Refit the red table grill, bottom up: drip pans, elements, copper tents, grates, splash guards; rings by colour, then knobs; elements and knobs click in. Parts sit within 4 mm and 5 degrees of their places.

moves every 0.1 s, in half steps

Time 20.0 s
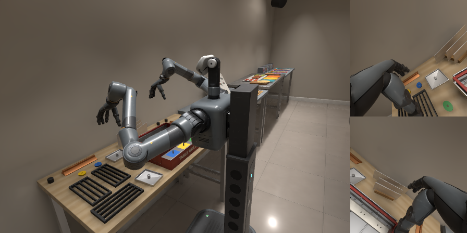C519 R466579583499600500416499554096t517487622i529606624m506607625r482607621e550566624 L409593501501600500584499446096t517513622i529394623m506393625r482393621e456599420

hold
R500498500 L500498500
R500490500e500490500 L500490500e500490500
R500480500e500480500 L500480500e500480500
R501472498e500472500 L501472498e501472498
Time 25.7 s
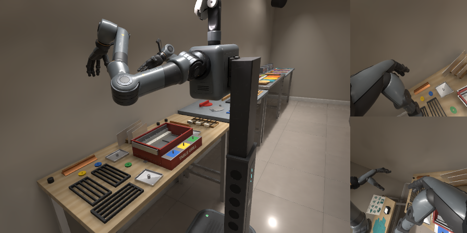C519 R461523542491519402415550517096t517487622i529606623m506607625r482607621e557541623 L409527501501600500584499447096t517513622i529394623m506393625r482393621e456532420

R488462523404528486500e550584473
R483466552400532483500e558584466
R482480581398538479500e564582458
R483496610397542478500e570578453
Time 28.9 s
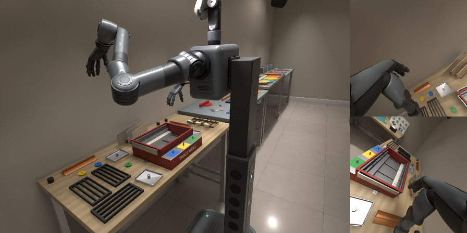C519 R499601619499600506424503435096t517487622i529606623m506607625r482607621e598569604 L409527501501600500584499447096t517513622i529394623m506393625r482393621e456532420

R505488486490494497500
R503490490492496497500
R502492494
R500496497497500500500
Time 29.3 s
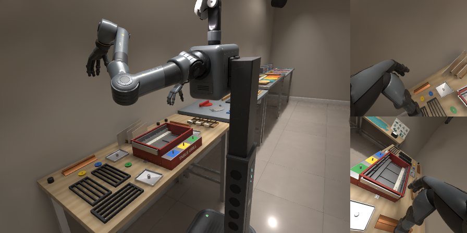C519 R500599616500600501426500432096t517487622i529606623m506607625r482607621e597568605 L409527501501600500584499447096t517513622i529394623m506393625r482393621e456532420

hold
hold
hold
B507500497
B521500492
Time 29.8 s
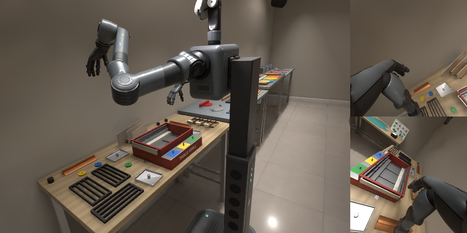C519 R500598616500600500426500433096t517487622i529606623m506607625r482607621e596568605 L409526502501600500584499446096t517513622i529394623m506393625r482393621e455532421

B536500485
B544499481
B543499482
B532499487
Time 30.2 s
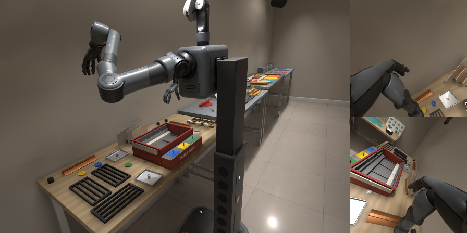C519 R490599629500600500423500436096t517487622i529606623m506607625r482607621e587568612 L394527519501600500582499442096t517513622i529394623m506393625r482393621e438532435

B516500496
hold
hold
hold
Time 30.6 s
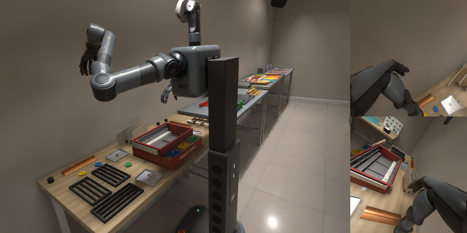C519 R488599633500600499422500437096t517487622i529606623m506607625r482607621e586568614 L390527524502600500581498442096t517513622i529394623m506393625r482393621e434532438

hold
hold
hold
hold
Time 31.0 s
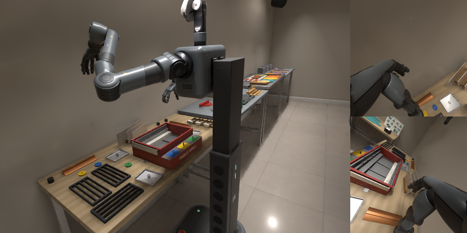C519 R489599632500600500422500437096t517487622i529606623m506607625r482607621e585568614 L392527522501600500581499442096t517513622i529394623m506393625r482393621e434532438

hold
hold
hold
Lr500501500
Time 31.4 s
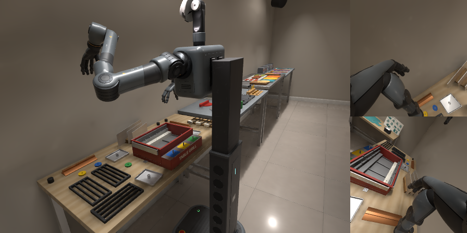C519 R489598631500600500422500437096t517487622i529606623m506607625r482607621e585568614 L393526521501600500581499442096t517513622i529394623m506393625r482393621e434532438

L492504507r502518501
Lr504547491
Lr505562462
Lr503546447
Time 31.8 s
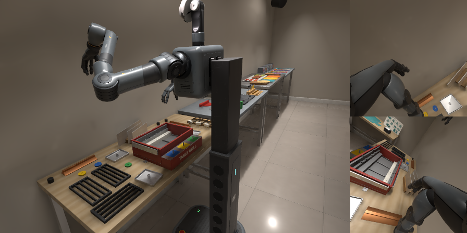C519 R488599632500600500422500437096t517487622i529606623m506607625r482607621e585568614 L391527523501600500581499442096t517513622i529394623m506393625r486441610e434532438

hold
hold
Lr500500494
hold
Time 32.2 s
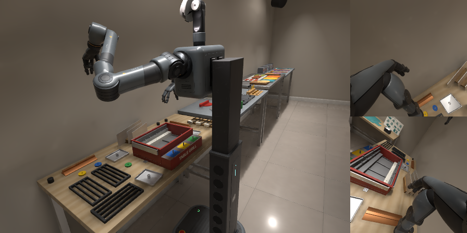C519 R489599631500600500422500437096t517487622i529606623m506607625r482607621e585568614 L392527522501600500581499442096t517513622i529394623m506393625r487460568e434532438

Rr500499500
R500500500r502482501
Rr504452490
Rr505438462
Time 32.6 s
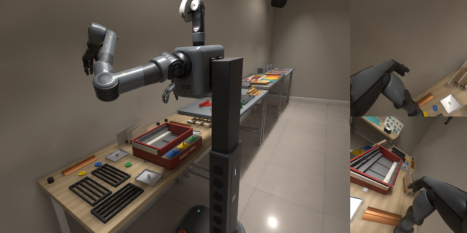C519 R489599632500600500422500437096t517487622i529606623m506607625r484585621e585568614 L392527522501600500581499442096t517513622i529394623m506393625r487460567e434532438

Rr503456450
Rr501482462
Rr500497480
Rr500500492
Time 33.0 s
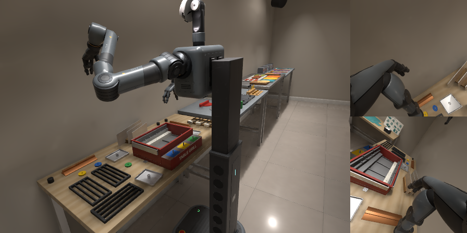C519 R489599632500600500422500437096t517487622i529606623m506607625r487541572e585568614 L391527522501600500581499442096t517513622i529394623m506393625r487460567e434532438

R501498498t500502501i500498501m500498500r500500495 Lt500498501i500502501m500502500
R502482497500498500500t500507502i499493501m500492500r500500498 L501490498500502500500t500493502i499507501m500508500
R505466496500496500500t500511502i499489501m500488500 L501484498500506500500t500489502i499511501m500512500
R513470492500490500500t500510501i499488500m500488500 L500510500500512500500t500490501i499512500m500512500
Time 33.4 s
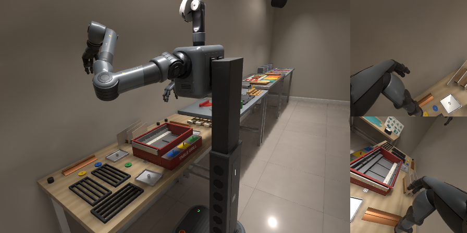C519 R489596631500600500423500436094t517491623i529601625m506602625r487541567e585567615 L392525522501600500581499441093t517509623i529399625m506398625r487460567e433531439

R522488484500482500500t500512500i499489500m500488500 L500548503500520500500t500488500i499511500m500512500
R531512475500474500500t500510500i499488500m500488500 L502582501500526500500t500490500i499512500m500512500
R537534470500468500500t500510500i499488500m500488500 L502602501500528500500t500490500i499512500m500512500
R542548467500464500500t500512500i499488500m500488500 L502612501500530500500t500488500i499512500m500512500
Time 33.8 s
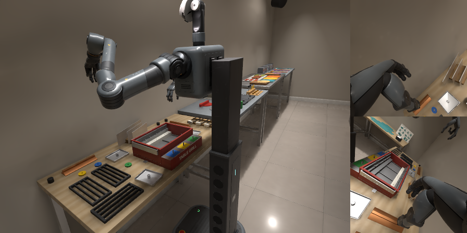C519 R495597627500600500436500423061t517506624i527583625m506585625r487540567e588567614 L392540522501600500568499427061t517494624i527417625m506415625r487460567e439541435

R543552469500464500500t500510500i499488500m500488500 L502612504499528502500t500490500i499512500m500512500
R543552469500464500500t500510500i499489500m500488500 L505614506499526502500t500490500i499511500m500512500
R543552469498464499500t500509500i500495500m500495500 L505614506500526500500t500491500i500505500m500505500
R541550468500464500500t500509500i500496500m500495500 L505612506502526501500t500491500i500504500m500505500
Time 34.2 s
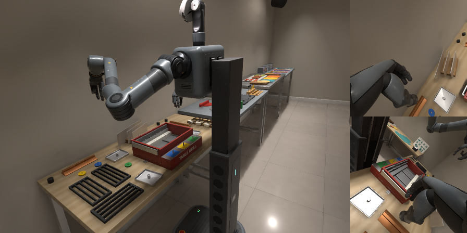C519 R505608620499600500459500409036t517519624i526570625m506571625r487540567e593566611 L393565523501600499552499415035t517481624i526430625m506429625r487460567e447551432

R541552468500464500500t500511498i499492499m500493498r500500499 L505612506502524501500t500489498i499508499m500507498r500500499
R541552468501464498500t500500499i500498500m500498500r500499500 L507614508500522500500t500500499i500502500m500502500r500499500
R543552469501466498500t500504499i500498499m500498499r500499500 L507614508500520500500t500496499i500502499m500502499
R543550469500466500500t500498501i500503500m500502501r500500501 L508612509500518500500t500502501i500497500m500498501
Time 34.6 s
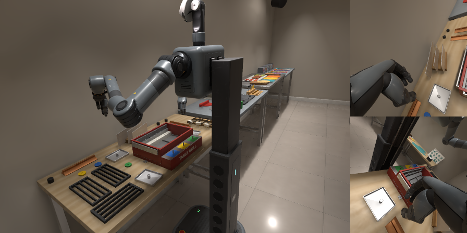C519 R513619613500600500485500401026t517525623i525567624m506567624r487540567e596566609 L394589525501600500537500407025t517475623i525433624m506433624r487459567e453558432

R543550469500464500500t500500501 L510612510500518500500t500500501
R540550470500464500500 L509610512502516501500r500501500
R540552470500466500500 L510612513502516501500
R535562473500470500500 L510612513500514500500
